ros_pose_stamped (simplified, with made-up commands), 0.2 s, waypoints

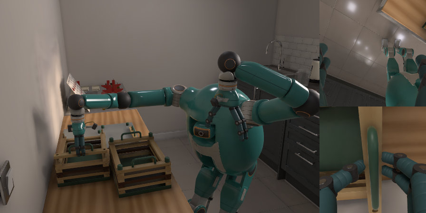R 669 -277 962, 3 5 -100, 46 88 5, 20, tips 0 -18 144, 12 18 146, -12 18 146. L 399 313 1169, 0 0 -100, 0 -100 0, 126, tips 0 75 145, 12 -74 147, -12 -74 147. Base. Camera 1163 847 1552, -63 -72 -31, -75 66 -2
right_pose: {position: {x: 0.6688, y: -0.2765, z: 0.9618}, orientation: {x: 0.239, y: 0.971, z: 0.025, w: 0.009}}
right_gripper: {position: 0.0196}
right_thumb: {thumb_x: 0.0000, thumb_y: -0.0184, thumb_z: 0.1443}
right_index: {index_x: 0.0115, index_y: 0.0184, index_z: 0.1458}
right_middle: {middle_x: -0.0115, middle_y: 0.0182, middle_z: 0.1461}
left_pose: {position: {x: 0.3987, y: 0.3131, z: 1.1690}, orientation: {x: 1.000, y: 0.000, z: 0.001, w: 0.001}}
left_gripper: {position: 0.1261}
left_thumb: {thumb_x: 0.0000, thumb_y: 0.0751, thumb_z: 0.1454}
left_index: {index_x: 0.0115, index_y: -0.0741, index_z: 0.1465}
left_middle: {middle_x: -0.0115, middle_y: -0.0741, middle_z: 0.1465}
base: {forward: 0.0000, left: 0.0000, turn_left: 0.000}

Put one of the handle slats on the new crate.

right_pose: {position: {x: 0.6686, y: -0.2772, z: 0.9552}, orientation: {x: 0.239, y: 0.971, z: 0.026, w: 0.008}}
right_gripper: {position: 0.0047}
right_thumb: {thumb_x: 0.0000, thumb_y: 0.0090, thumb_z: 0.1305}
right_index: {index_x: 0.0115, index_y: -0.0035, index_z: 0.1368}
right_middle: {middle_x: -0.0115, middle_y: -0.0041, middle_z: 0.1367}
left_pose: {position: {x: 0.3986, y: 0.3131, z: 1.1688}, orientation: {x: 1.000, y: 0.000, z: 0.001, w: 0.001}}
